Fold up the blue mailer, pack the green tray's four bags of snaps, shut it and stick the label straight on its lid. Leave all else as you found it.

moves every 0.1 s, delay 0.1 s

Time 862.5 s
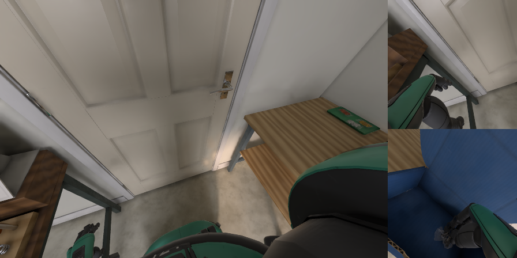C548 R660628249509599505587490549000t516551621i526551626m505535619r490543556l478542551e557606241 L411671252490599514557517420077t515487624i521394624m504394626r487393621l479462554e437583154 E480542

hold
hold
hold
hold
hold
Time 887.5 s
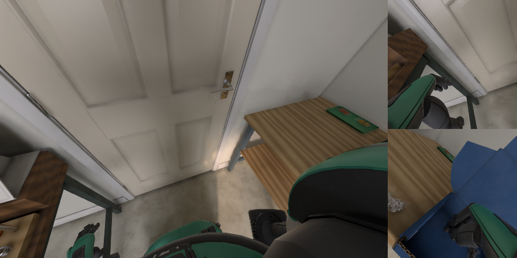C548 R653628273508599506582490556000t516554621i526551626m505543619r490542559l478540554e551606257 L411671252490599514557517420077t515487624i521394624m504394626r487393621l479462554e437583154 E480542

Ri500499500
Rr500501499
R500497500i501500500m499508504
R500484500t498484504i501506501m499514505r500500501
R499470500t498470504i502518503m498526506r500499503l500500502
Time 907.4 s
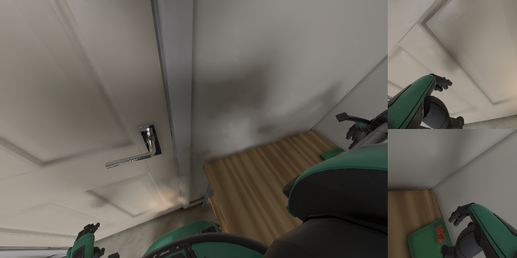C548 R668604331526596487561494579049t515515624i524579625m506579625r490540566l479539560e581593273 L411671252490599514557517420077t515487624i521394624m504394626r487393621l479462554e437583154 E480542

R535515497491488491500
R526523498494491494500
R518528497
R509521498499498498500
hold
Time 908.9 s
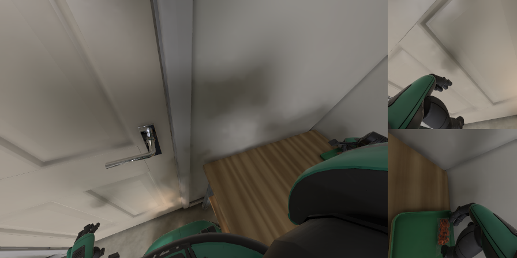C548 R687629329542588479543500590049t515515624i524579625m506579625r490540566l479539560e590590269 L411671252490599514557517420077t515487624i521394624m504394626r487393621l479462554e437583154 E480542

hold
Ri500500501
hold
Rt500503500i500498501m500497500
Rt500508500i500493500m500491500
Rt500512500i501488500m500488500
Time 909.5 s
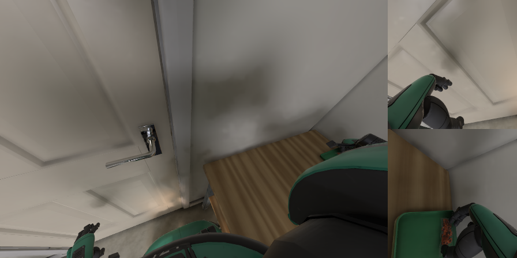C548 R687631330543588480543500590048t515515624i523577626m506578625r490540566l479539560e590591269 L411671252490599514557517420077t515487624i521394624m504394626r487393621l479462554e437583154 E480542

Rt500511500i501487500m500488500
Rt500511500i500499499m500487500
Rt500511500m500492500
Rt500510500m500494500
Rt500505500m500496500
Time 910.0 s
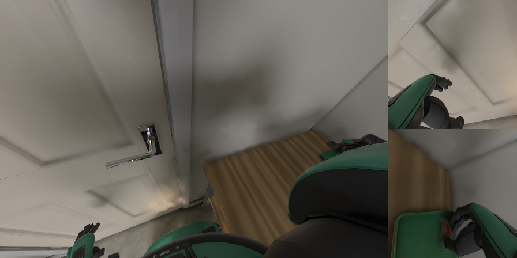C548 R687631330543588480543500590021t515531625i524574625m506560626r490540566l479539560e590590269 L411671252490599514557517420077t515487624i521394624m504394626r487393621l479462554e437583154 E480542

Rt501503499i500498500m500497499
R500502499t501508497i500494499m500495497r500500498l500500499
Rt502514495i499491499m499493496r500500497l501500497
Rt502514495i499491499m499493497r500500497
Rr500500497l501500497
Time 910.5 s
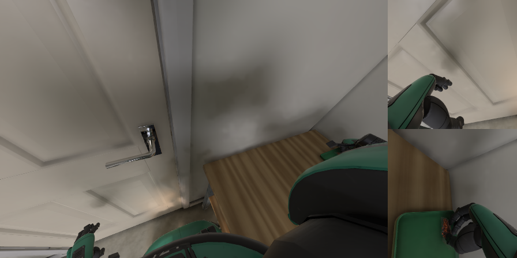C548 R687631330543588480543500590010t515539623i523572625m506556624r490540564l479539558e589591269 L411671252490599514557517420077t515487624i521394624m504394626r487393621l479462554e437583154 E480542

Rr500500497
Rr500500497l500500498
Rm500495498r500500497l500500498
Rt500507498l500501498
Ri500496499r500501497l500501498
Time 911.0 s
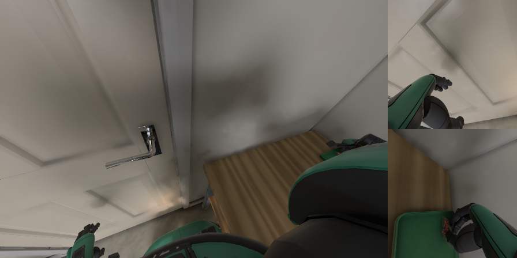C548 R687631330543588480543500590004t516543622i523569625m506555624r490540560l479540554e589591269 L411671252490599514557517420077t515487624i521394624m504394626r487393621l479462554e437583154 E480542

Rm500494498l500501498
Rt500507497i500495499l500501498
Rr499501499
Rt500508497l500501499
Rr500501499
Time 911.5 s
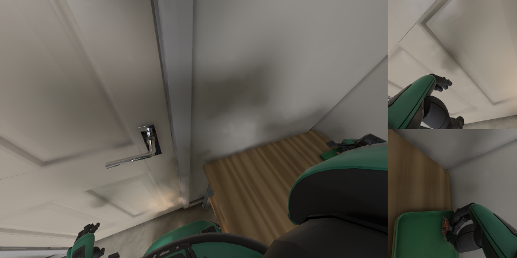C548 R687631330543588480543500590003t516543622i523568625m506555625r490541557l478541551e589591269 L411671252490599514557517420077t515487624i521394624m504394626r487393621l479462554e437583154 E480542

Rr500501499
Rm500493497r500502499
hold
hold
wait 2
Ri500496499
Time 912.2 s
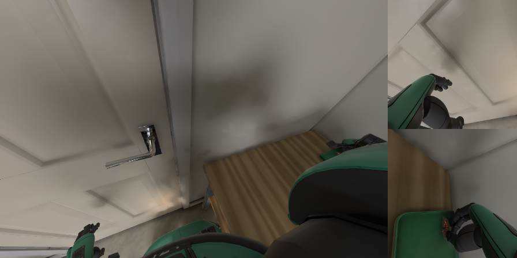C548 R687631330543588480543500590003t516544622i523567625m507555626r490543556l478542551e590591269 L411671252490599514557517420077t515487624i521394624m504394626r487393621l479462554e437583154 E480542

hold
hold
hold
hold
hold
hold
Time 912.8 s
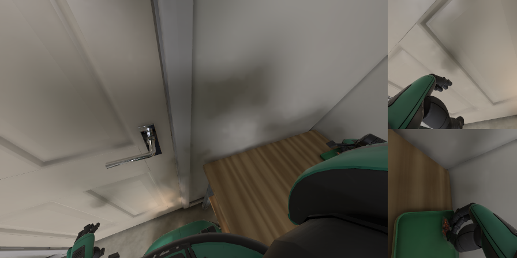C548 R687631330543588480543500590002t517544622i523567624m507555626r490543556l478542551e590591269 L411671252490599514557517420077t515487624i521394624m504394626r487393621l479462554e437583154 E480542

hold
hold
hold
hold
hold
hold
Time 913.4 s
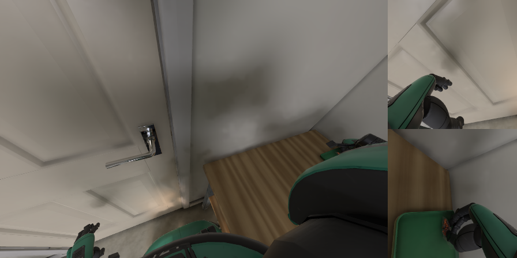C548 R687631330543588480543500590003t517543622i523567624m507555626r490543556l478542551e590591269 L411671252490599514557517420077t515487624i521394624m504394626r487393621l479462554e437583154 E480542

hold
hold
R500500499
R500499500
R500497500
R500495500
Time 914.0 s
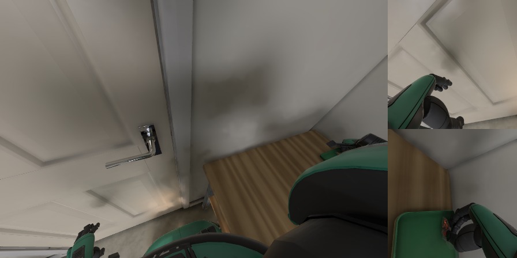C548 R687631330543588480543500590002t517543622i523566624m507555626r490543556l478542551e589591269 L411671252490599514557517420077t515487624i521394624m504394626r487393621l479462554e437583154 E480542

R500491499
R499487500
R499483500
R499479500
R499472499t499507497
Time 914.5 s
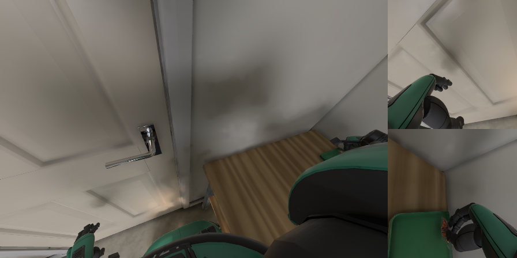C548 R686625329543588480543500590000t518544622i523564624m507554625r490543556l478542551e590590268 L411671252490599514557517420077t515487624i521394624m504394626r487393621l479462554e437583154 E480542

R498469499e501498505
R499478499m499494497
hold
hold
hold
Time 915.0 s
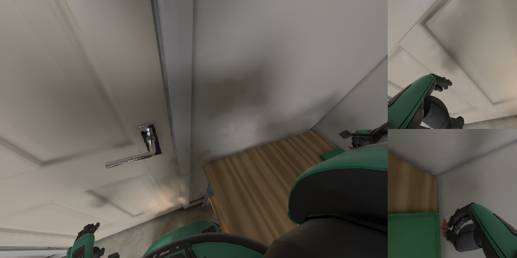C548 R686615329543588480543500590000t518545622i523564624m506553625r490543556l478542551e590590270 L411671252490599514557517420077t515487624i521394624m504394626r487393621l479462554e437583154 E480542

hold
hold
Ri500498500
hold
hold
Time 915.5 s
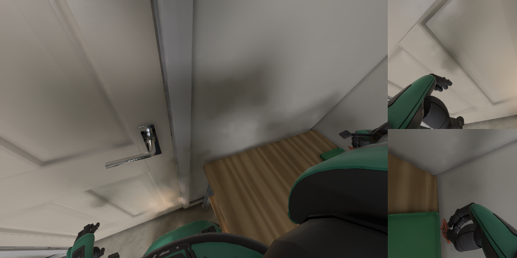C548 R686615329542588480543500590000t517546621i523564624m506552624r490543556l478542551e590590270 L411671252490599514557517420077t515487624i521394624m504394626r487393621l479462554e437583154 E480542

hold
hold
hold
hold
R484492501505506504500
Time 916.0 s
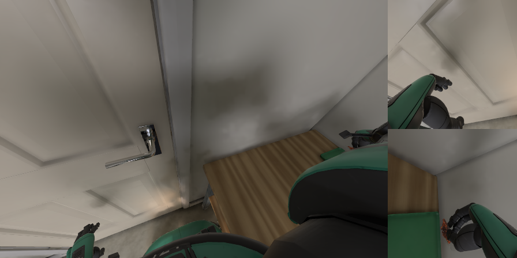C548 R686615329542588480543500590000t517546621i523564624m506552624r490543556l478542551e590590270 L411671252490599514557517420077t515487624i521394624m504394626r487393621l479462554e437583154 E480542

R468484502509511507500
R459480502510513509500
R459480502510513509500m500495498
R459480502510514509500
R460481501510514510500
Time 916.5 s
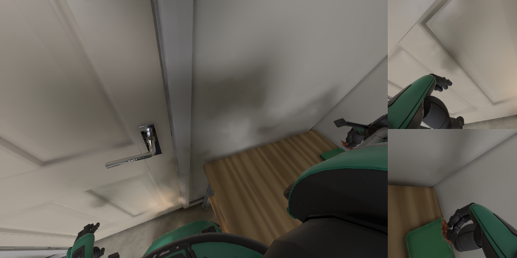C548 R671608330530594487558493581000t517546621i523564624m506552624r490543556l478542551e580595272 L411671252490599514557517420077t515487624i521394624m504394626r487393621l479462554e437583154 E480542

R460481501510514510500t499506498
R459481502510513510500
R458481502510513510500
R462482501509513509500i500498499m499494497
R476488501506509506500
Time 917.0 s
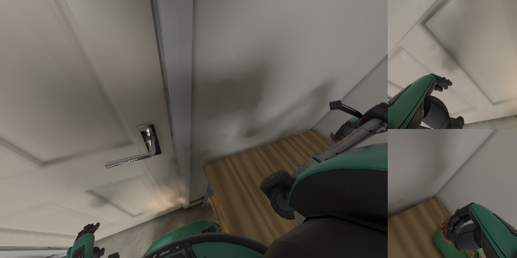C548 R647597331511599502578490562000t517547621i523564624m507552625r490543556l478542551e566597278 L411671252490599514557517420077t515487624i521394624m504394626r487393621l479462554e437583154 E480542

R490495501
hold
hold
hold
hold
